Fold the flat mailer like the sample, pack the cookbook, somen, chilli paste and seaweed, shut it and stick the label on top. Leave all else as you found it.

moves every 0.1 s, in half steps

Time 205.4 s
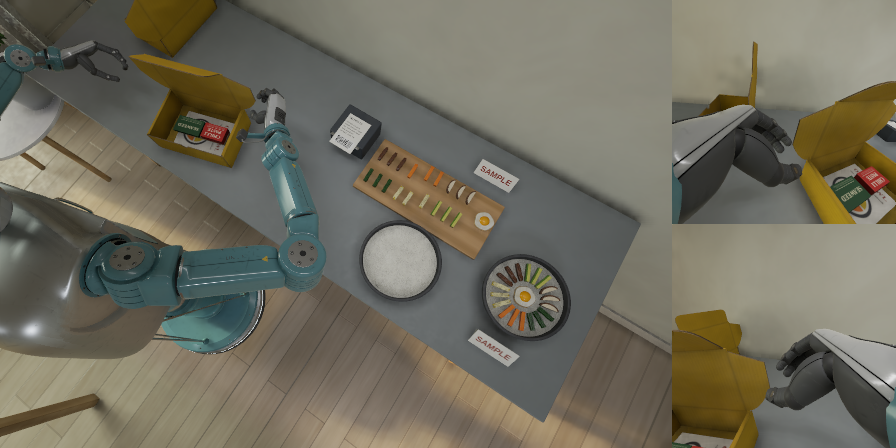C575 R441714392436557551549479585030t515524625i521569625m504569625e478678278 L334721429575561473463504407031t515476624i521430626m504431625e251703359

R519514529492508523500 L499492526492466483500
R517512532492508523500 L499490526494468482500
R517512532493508525500 L500490527493468480500
R514510529494506522500 L501494524492470483500
R513508525495506516500 L501494519495474486500
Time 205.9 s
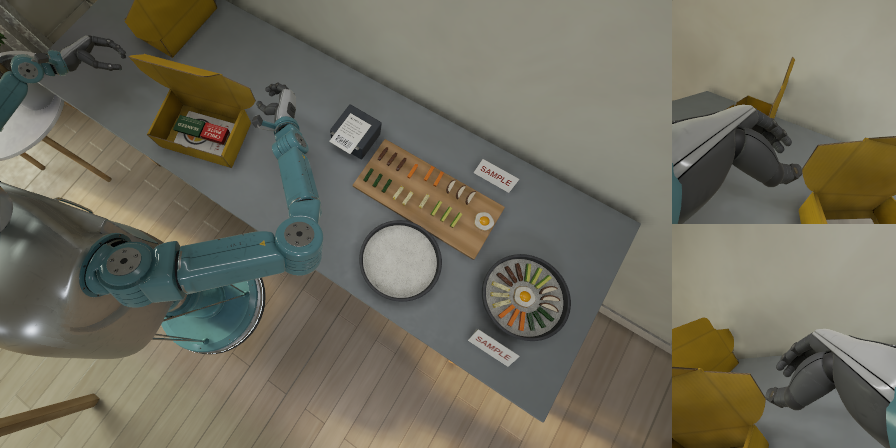C575 R445717400428545553557496582030t515524625i521569625m504569625e477675287 L334718437588546493492501400031t515476624i521430626m504431625e250706356

R509506516496504511500 L501496512497482490500
R505504506499502506500
L501498502
R500500500
L500500500
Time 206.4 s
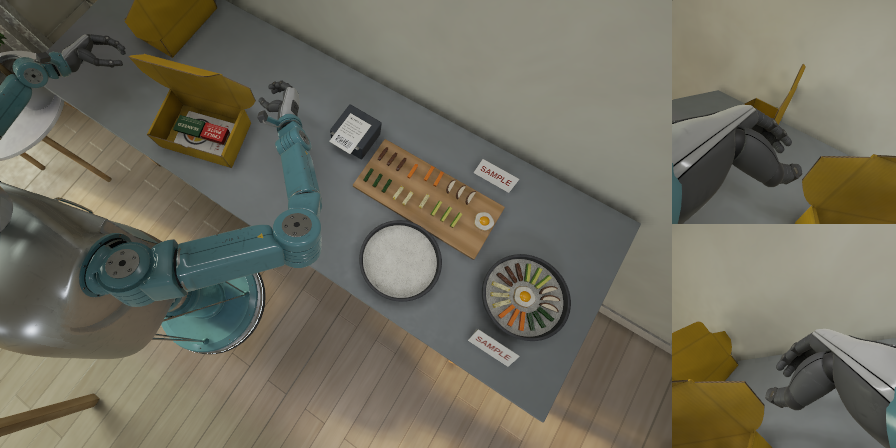C575 R447717402427542553559500581030t515524625i521569625m504569625e476674290 L335717439591542500500500400031t515476624i521430626m504431625e250707355

R496500501 L502500499
R476500501 L517502492
R460500503 L532502483498502501500
R459500505 L539502481
R466498508500502500500 L535500487
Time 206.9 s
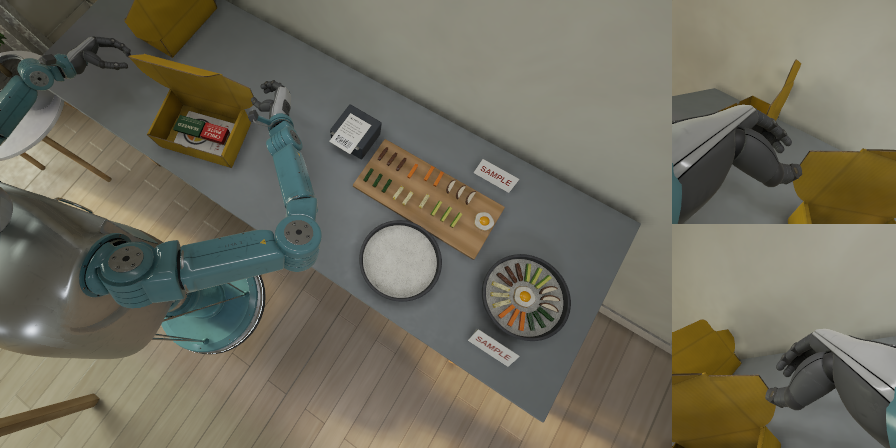C575 R440717403427542553559500581030t515524625i521569625m504569625e475682289 L340717436590543499499500400031t515476624i521430626m504431625e253709355

R476500508 L524500492
R486500505 L515500496
R492500503 L508500497
hold
hold
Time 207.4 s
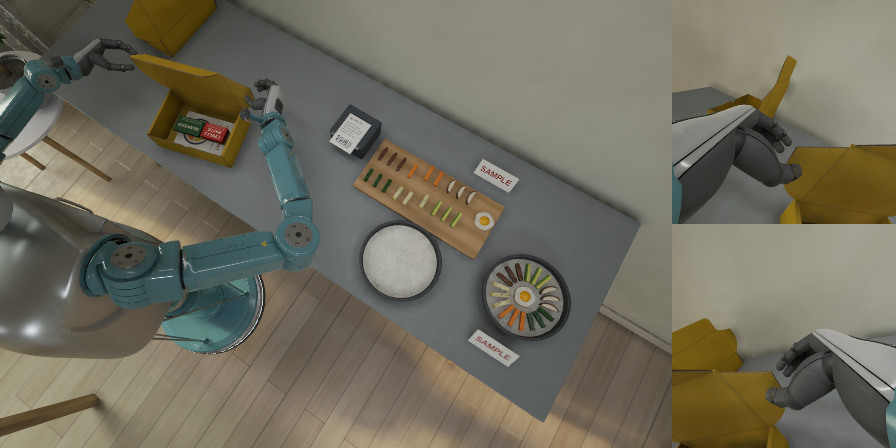C575 R436717404427542554560500580030t515524625i521569625m504569625e473686289 L344717435590543499499500400031t515476624i521430626m504431625e255711355

hold
Rt500507500i500495500m500495500 Lt500495500i500506500m500504500
hold
Rt500507500i500495500m500495500 Lt500495500i500506500m500504500
Rt500506500i500495500m500495500 Lt500496500i500506500m500504500
Rt500506500i500495500m500495500 Lt500496500i500506500m500504500
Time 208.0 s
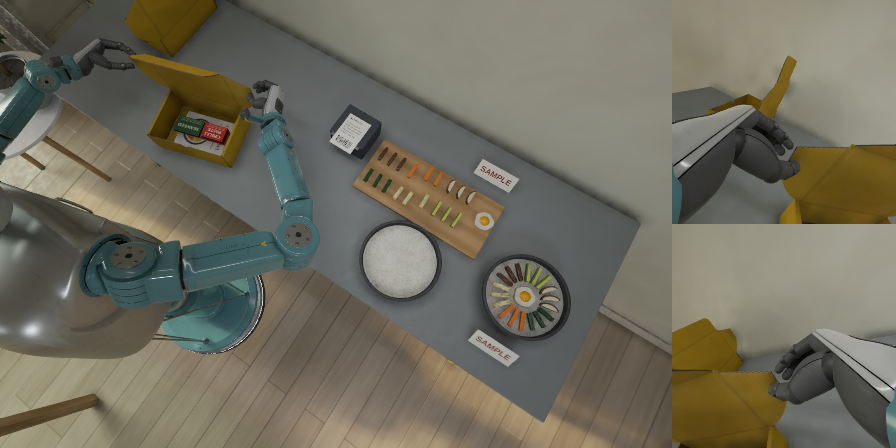C575 R436717404427542554560500580014t515533625i521562625m504562625e473686289 L344717435590543499499500400017t515470624i521439626m504437625e255711355

Rt500506500i500495500m500495500 Lt500496500i500506499m500504500
Rt500506500i500495500m500495500 Lt500496500i500506499m500504500
Rt500506500i500495500m500495500 Lt500496500i500505500m500504500
Rt500506499i500495500m500495500 Lt500496500i500504500m500504500
Ri500494500m500495500 Lt500496500i500505500m500505500
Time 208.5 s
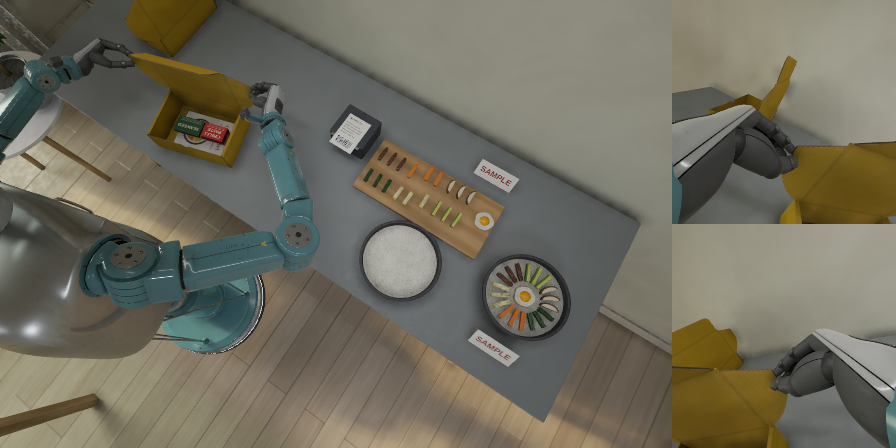C575 R436717404427542554559500580000t515540625i521555626m504554626e473686289 L344717435590543499499500400004t515464624i521446625m504443625e255711355

Rt500505498i500498499m500499499 Lt500496500m500505500
Rt501510496i499494497m500499498 Lt500496500i500501500m500505500
Rt501516494i499491495m500498498 Lt500499499i499502499m501500500
Rt502516494i499490495m500497498 Lt500494498i499506498m501500499
Lt501488495i499510496m500502498
Lt501485494i499512495m500504498
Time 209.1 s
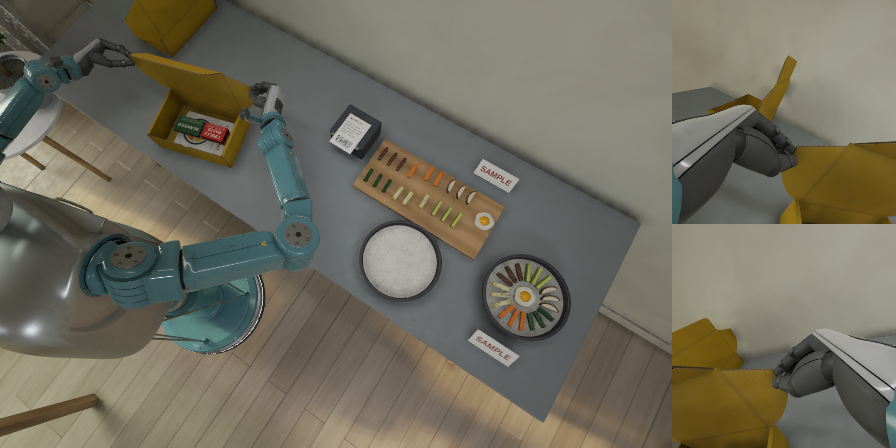C575 R436717404427542554559500580000t515542624i521555625m504553624e473686289 L344717435590543499499500400000t515461624i521448626m504447624e255711355

Lm500503499
Lt501487495
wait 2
R496500495 L501498494
R490500490 L503498488
R485500486 L504500482
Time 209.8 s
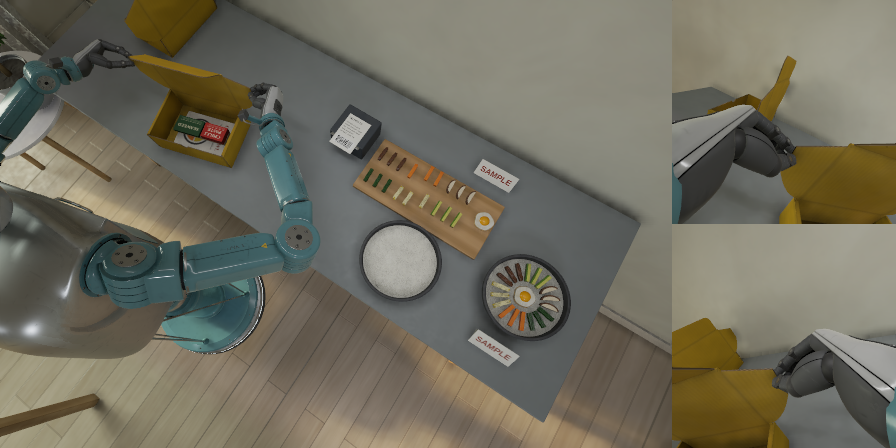C575 R436717403427542554560500580000t515543624i521555625m504554624e473687288 L344717434590543499499500400000t514460623i521448625m504449624e255711354

R482500486 L506500478
R478500484500498500500t502513495m501494498 L508500474m500503498
R474500482 L509500468
R469500478e500510487 L510500463t503488496
R463500477 L513502460
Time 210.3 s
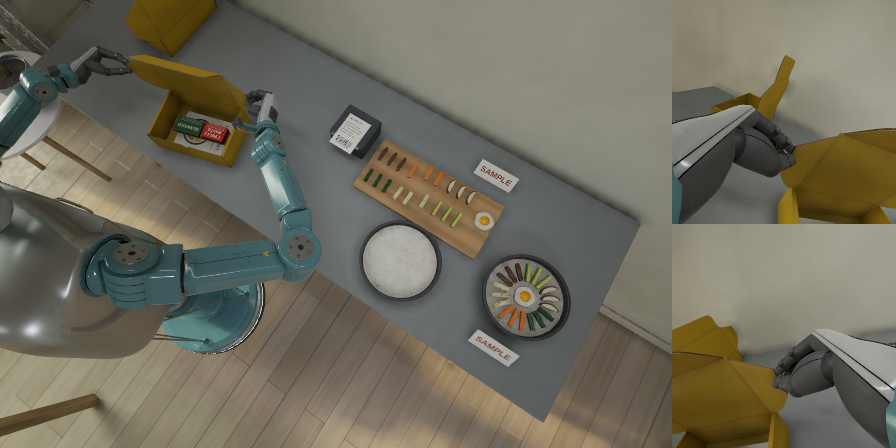C575 R432717398428543554560500580000t515542624i521555625m505553624e474689284 L343717427590543500500500400000t515460624i521448626m504449623e252712351

R461500477 L516502458
R458500477 L518502457
R453502480 L522502456t502486495m500501500
R449502485 L529502459t502490497i499510496m500499501
R446502495t502508497i500493498m499500500 L538502464t501496499i499505499m500498502
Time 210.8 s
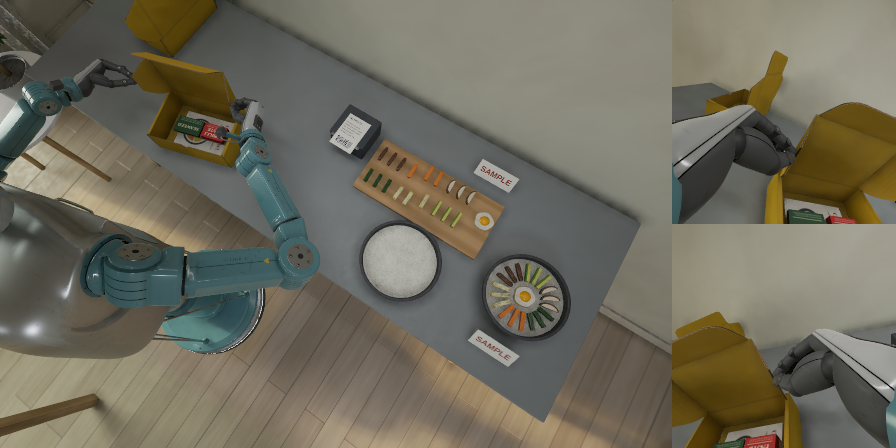C575 R422717392428543554560500580000t515545623i521552624m505551624e472694280 L348717417590543499499500400000t515457623i521450625m504450623e253717345

R445500503t501503499i500498500m499502501 L543502471t501499500i499503499m500498501
R445500513 L549500479
R450500520t501504499 L549500486t501495499i500505498m500501500
R468500514t501505499i500497499m500499500 L533500491t502493498i500505498
Rt501507497i500496498m500499499 Lt503491497
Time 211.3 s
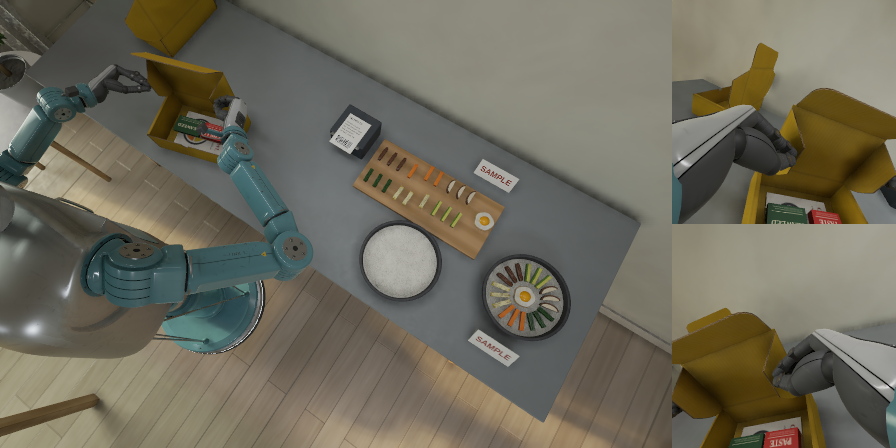C575 R412717395427543554559500580000t514545624i521554625m504553625e467702286 L358717413590543499499500400000t513460624i521453625m504449624e262723344

R497500500t502508497i499495498m500498499 L502500499t503489497i499504498m500502500
Rt502509497i499494498 Lt503488496i499505497m500503499
Rt502509497i499493498 Lt503491497i500503498m500502499
R516504498500496500500t502506497i500495498m500500499 L486504511502504499500t503495498i500500499m500499500
R546506495502488499500t501494500i500505500m500508501 L459506525503512500500t502505500i501489502m500491501e444454522
R566502491503484498500t501480501i500516501m500511500 L441502534503516500500t502516500i502480502m500481502e425434530
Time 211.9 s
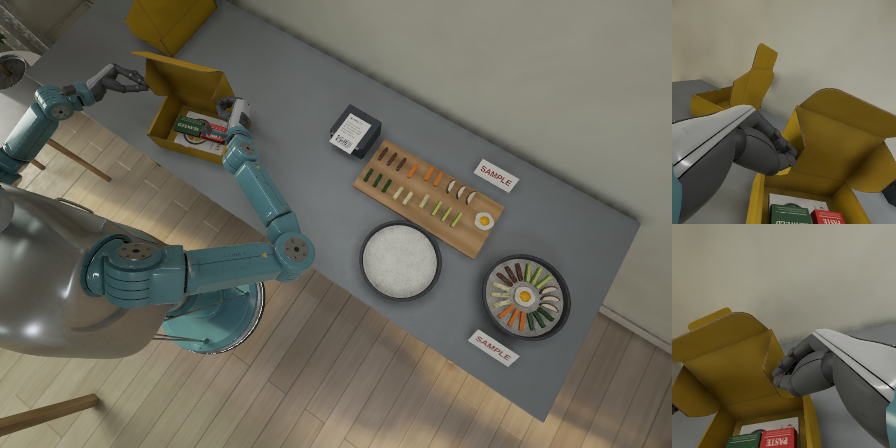C575 R415718394425543551556499583000t514544623i521554625m504554624e469698284 L355718415590543496495501400000t513460624i521452625m504447625e257719346

R564496490503486500500t501477501i501518501m500516501 L441496531502514499500t501519500i502477501m500485500e435434526
R559496489500488500500t500481501i500514501m500513501 L447494527502510499500i500481500m500487500e450444520
R554494490500490500500t500492501i500506500 L451494524500510500500i499490499
R543494501500490500500t500497500 L466496528500510500500t501502500
R531496515500490500500 L484494532500510500500t501500501i499500499
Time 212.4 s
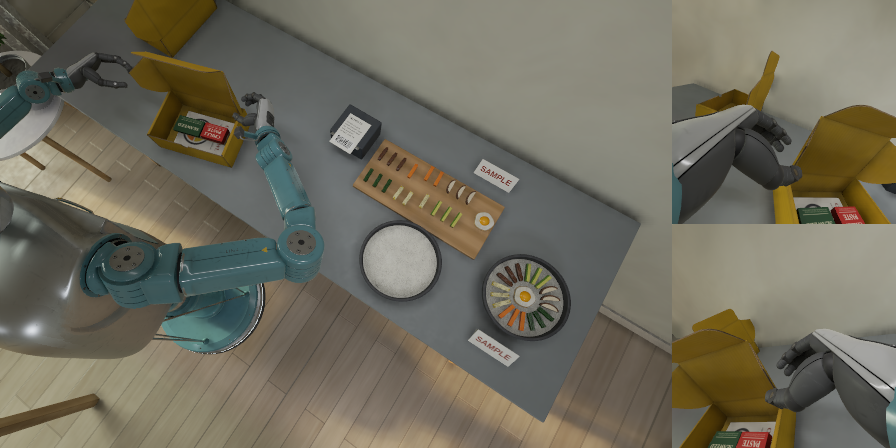C575 R429717392420542543546498589035t515522625i521572626m504571625e477678284 L341717422590542487485502401036t514479624i521427626m504428625e245705352

R528496524500490500500 L495496534498510501500
R525496524499490498500 L498494534498510501500
R523494528499490498500 L502494536500510500500
R517492547497484500500 L515490546500516500500
R513490558499480498500e466470582 L527490553500520500500
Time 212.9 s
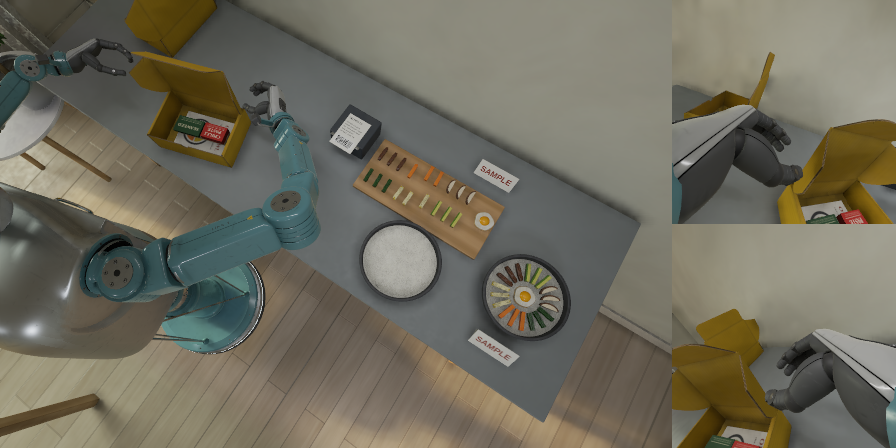C575 R436715400416541534537498593036t515521624i521572626m504572625e474661300 L342715431587543477474501403035t515478625i521428625m504428625e253705359

R507494542499486498500e475488553 L522492536
Re492502516
R499498498
L499500498500500500500
hold
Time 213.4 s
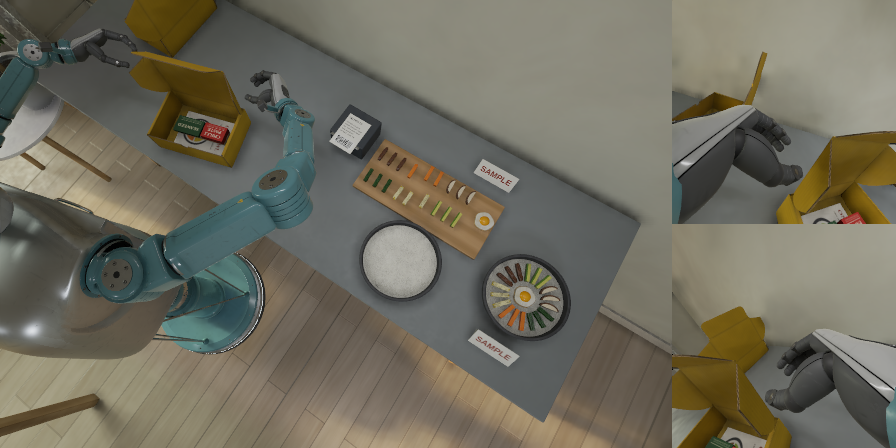C575 R436714405414542529531498595036t515521624i521572626m504572625e471660306 L344714435586543472468501405035t515478625i521428625m504428625e259705364

hold
R495500504 L506500501
R471500521496500501500 L534500499498498501500
R450500540494498502500e479506535 L562500496494498502500
R448500534496496501500 L560500490496502501500
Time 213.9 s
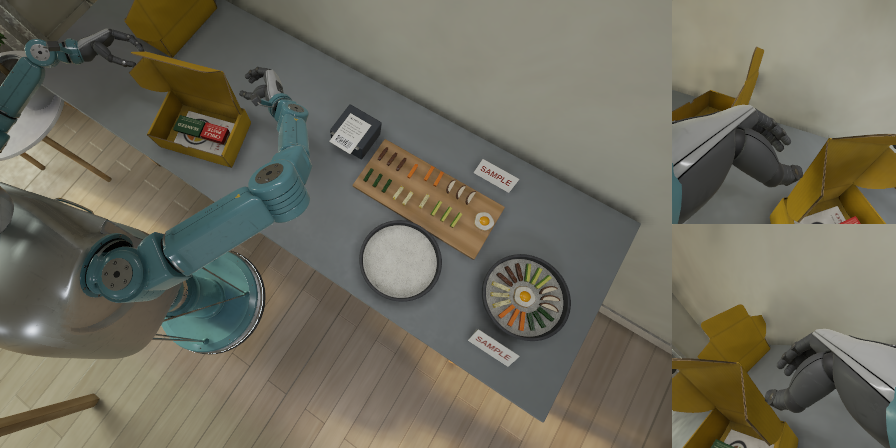C575 R431714409414542527531501595036t515521624i521572626m504572625e469660311 L351714435586543472469499405035t515478625i521428625m504428625e263705366

R458502514498492501500 L541500485498508501500
R467500499500490500500 L526500481500512500500
R471500494500488500500 L522500479500514500500
R470500497500486500500 L520500480500514500500
R472500499502484499500 L521500482502514499500
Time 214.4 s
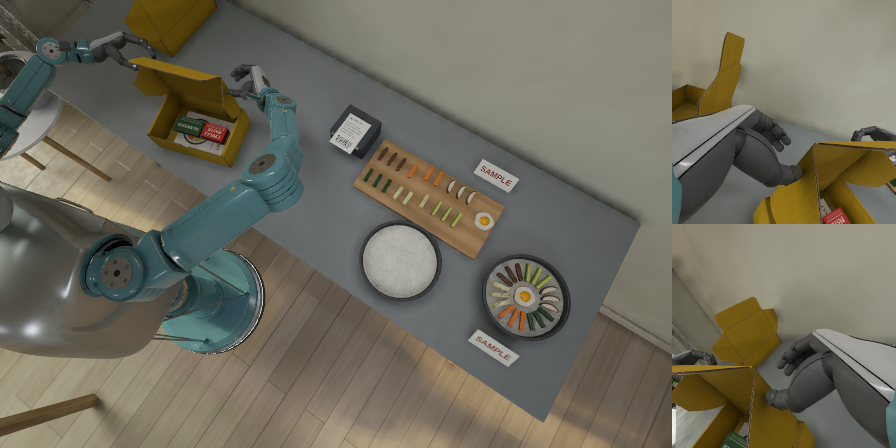C575 R422714410411542519522502598035t514522624i521572626m504572625e466660315 L358714431582543463460498409035t514478625i521428625m504428625e267705368

R476500491512484496500t501500501 L513502478512516496500
R483502480521482492500t502500501 L503502473522518493500t502500500
R483504473526480491500 L498504467527522493500t503500500
R483506473526476488500 L498506467527524493500
R483508473526476488500t502500500 L499508468528524494500t503501500
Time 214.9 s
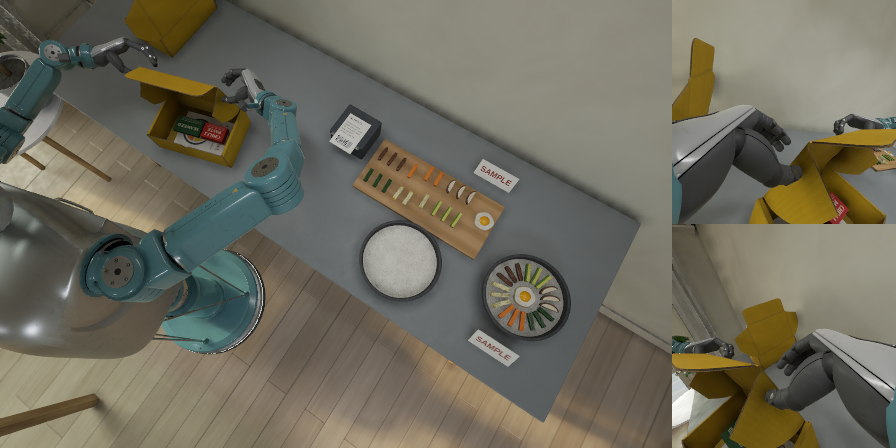C575 R417715405412546510503484599035t514522625i521572626m504572625e466664314 L359715424577546457445516418035t514478624i521428625m504428625e269708366

R483508473525476487500t502500500 L499508468529522496500
R483508473526478485500 L498508467530522497500
R483510473525478484500i500499500 L498510467529524499500
R483514473524478482500 L497514470529524499500
R484514475524478482500 L497514470530522500500e496502495
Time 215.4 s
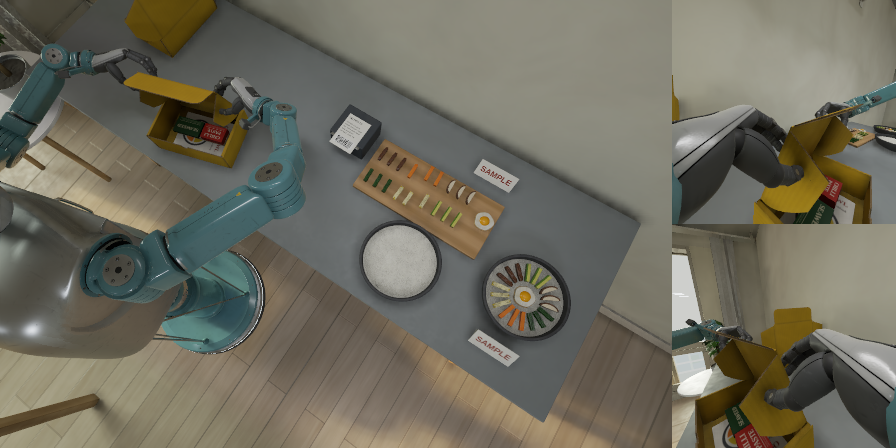C575 R413718398418557505480463591036t516521625i521573626m504572625e467667313 L358718416569557455430537439037t516479624i521427626m504428625e270711364

R484516472526482481500i500498499 L496518468532516499500t500499500i501501500e488506491
R483520470527486483500t500502499 L495520469533512498500
R485526469531492485500 L493524468535508494500t499498500i501502500
R489526468532496486500 L492528469536504491500t499497499
R499508468530498487500t500503500i500499500 L490532470536500488500
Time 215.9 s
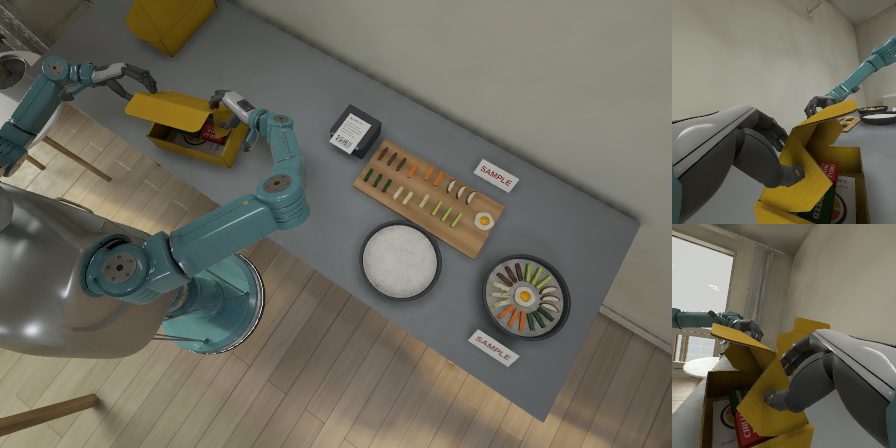C575 R410723390426566513464445576037t516520624i521572625m504572625e470672308 L356724408567567467426555460037t516480625i522428626m504428625e266715358

R510488470527498490500t500504500m500499500 L490530473533500488500t499496499i499501500
R519474466526498491500t500507499i500497500m500498499 L494522482521500492500
R517468455526498488500t499499500i500501501m501500500 Lt499497500i499503499
R496462438520498483500m500501500 Lt499497500
R472460426512498479500 Li500504499
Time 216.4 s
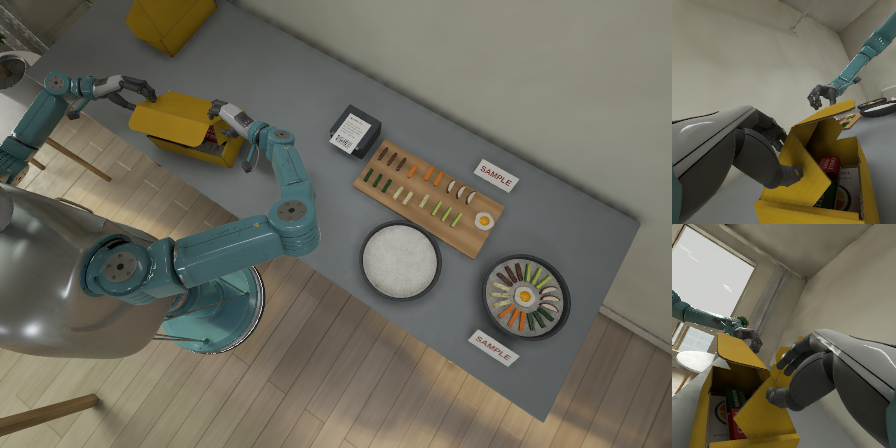C575 R413717380434570528456434561033t515523624i521571626m504571625e476670293 L355727405571567478430565470036t515479624i521427625m504428625e265719352

R447474425508498477500m500501500
R430488435509498476500
R416502448509498476500 Li500505500
R408510463509498476500
R404512489509496481500
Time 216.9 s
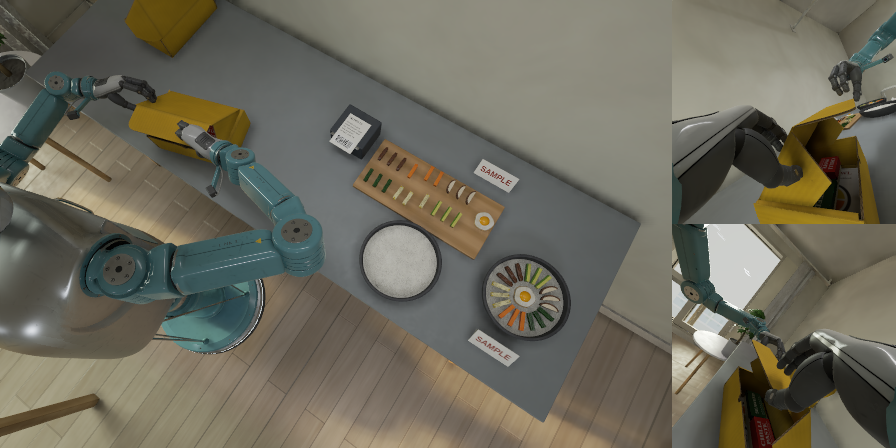C575 R395715364450580534441440555035t515522624i521572626m504572625e478667286 L355727404571567478430565470036t515478624i521427626m504428625e265719352

R405512513506496488500 Li500505499
R407510532506496491500
R409508538506496491500
R419508535504498492500e457530579
R434506529504498495500
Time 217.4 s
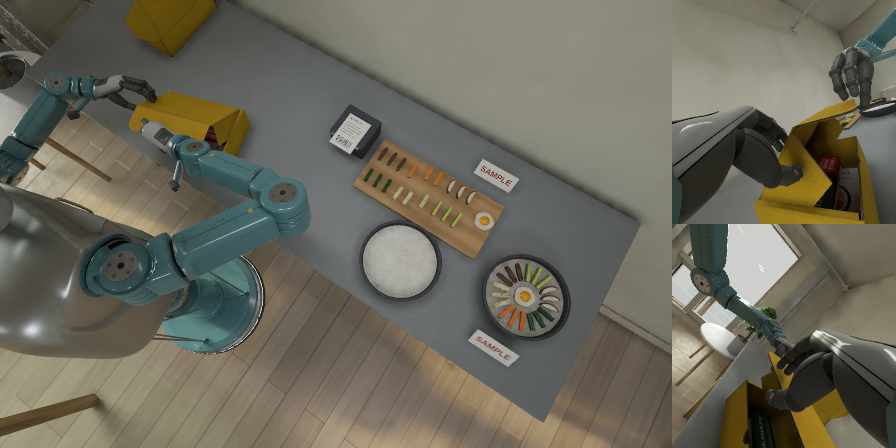C575 R371718371457583536434444550035t515522624i521572626m504572625e469675307 L355728405571567478430565470036t515478624i521428625m504428625e265719352

R463504517 Li500505499
R488502507
R500500500 Lt500497500
hold
hold
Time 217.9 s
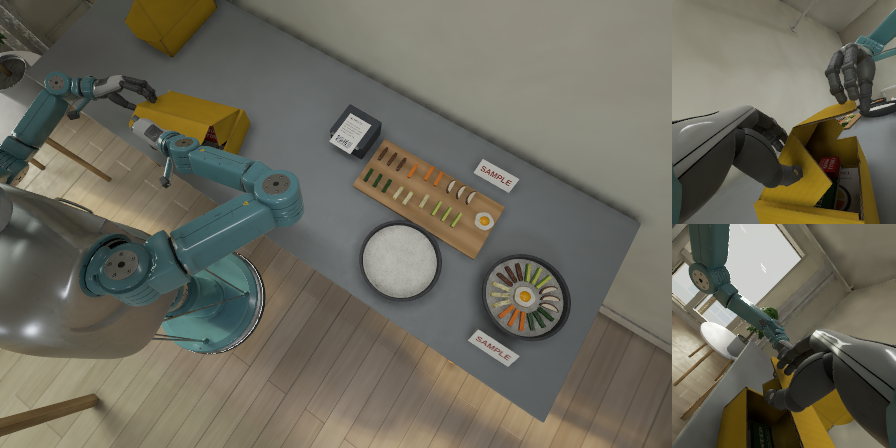C575 R367718373458583537433444549035t515522624i521572626m504572625e466677312 L355728405571567478430565470036t515478624i521428625m504428625e265719352

R502526503 L501500502498500501500
R505550506
R506562511 L502504499503500500500
R505560516 L499510496509500498500
R508556524 L498514491515500496500
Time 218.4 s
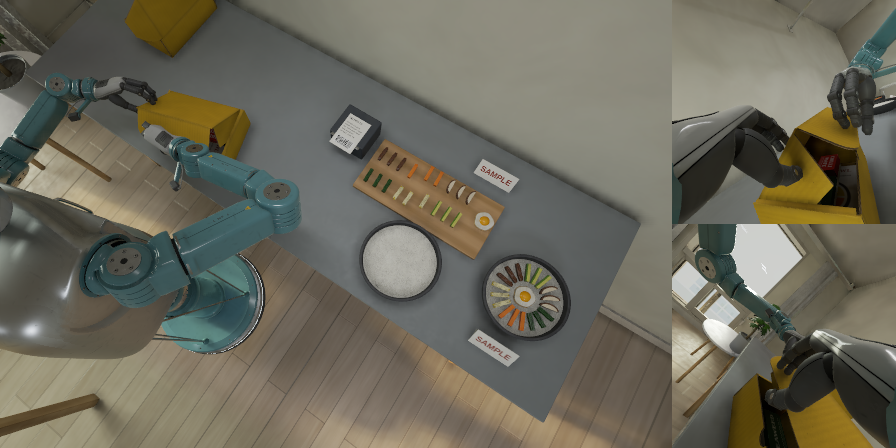C575 R367730375457583537433444549035t515522624i521572626m504572625e464685310 L355729404571568481430566473035t514479625i521430625m504428625e265719351

R511550529m500499500 L497516490518502497500t501496500i499502500
R511542529 L497518490519504499500
R510530527 L497518490520504500500
R507520520m499500501 L496518491521506505500i500502499
R504514509 L497518492523508511500
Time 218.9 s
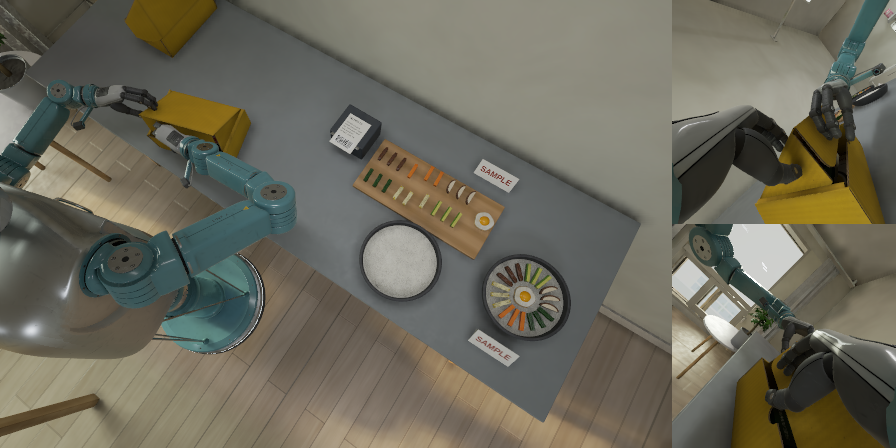C575 R369739380457583537433444548034t515522624i521572626m505570625e461691311 L354733402570571491429569488034t515476625i520427625m504428625e264722348

R503512500m498501501 L497522492527510513500t501499499
R502510499m498502500 L497524490528510514500t500502500
R499504496 L496524491526510518500t500503500i501506500
R500496490m498504501 L497522492525510524500i501507500
R511484477m498505501 L500520493521510529500i501508499
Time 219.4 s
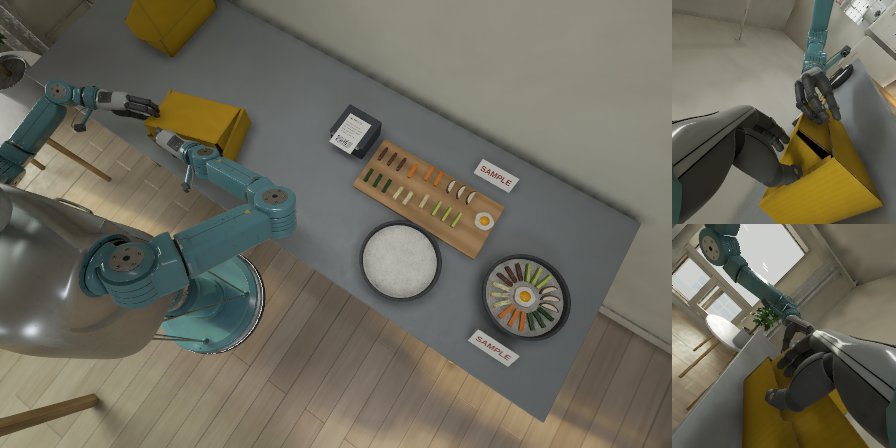C575 R369741378458583537433444549034t515522624i521572626m504570625e461693310 L353737401559581503419558509036t515478624i520425626m504428625e262720349

R521474465m498506501 L500520493521510532500i501509499
R541468452m500503500 L499520496521510535500
R560468446500500500500m501500500 L498516497521508535500i501506499
R575470450m502498499 L500514497520508530500
R582474456 L500514497518506524500
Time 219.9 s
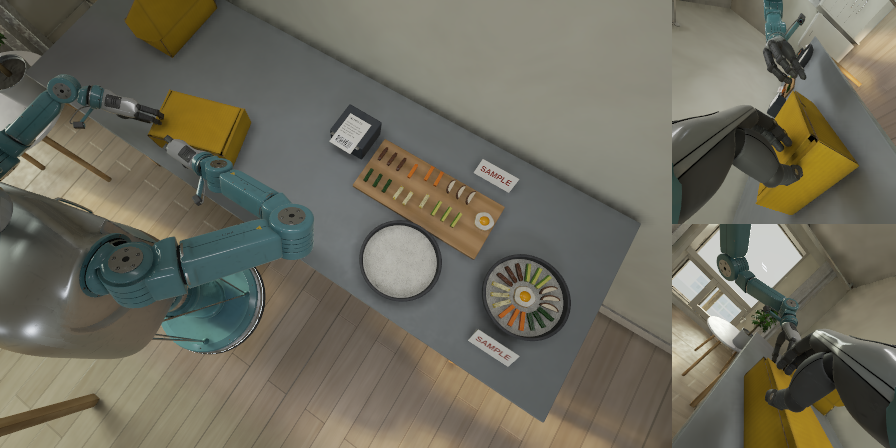C575 R383733366458583538433444549036t515522624i521572626m504573625e472685296 L352742400534593515408530524033t515478624i522432625m504428625e261715355

R586480461 L499516498511504514500i500501500
R581486468m500499500 L499514498
R552494479 Li499500500
Li499499500
hold
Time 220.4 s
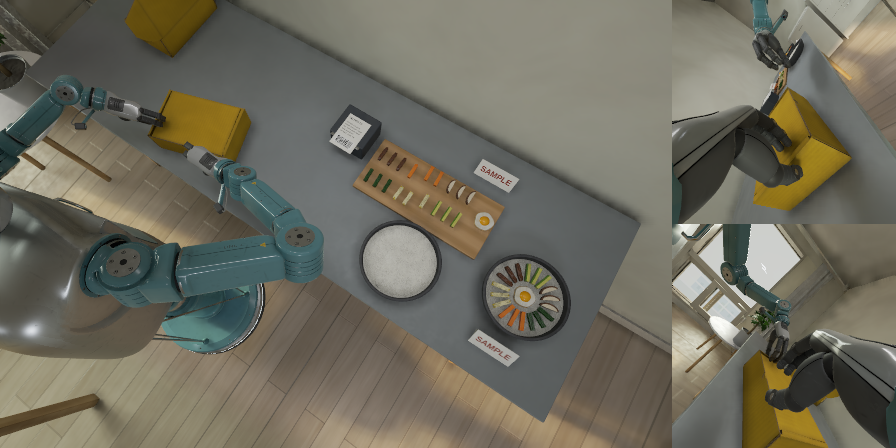C575 R397731360458583537433444549035t515522624i521572626m504572625e478676283 L352744400531593518407526526033t515478624i521431625m504428625e261714355

Li500498500
Li500498501
R510500503496506498500 L498494501i500497501
R524498505492516496500 L497480502
R536496505486522495500 L491470504498492501500
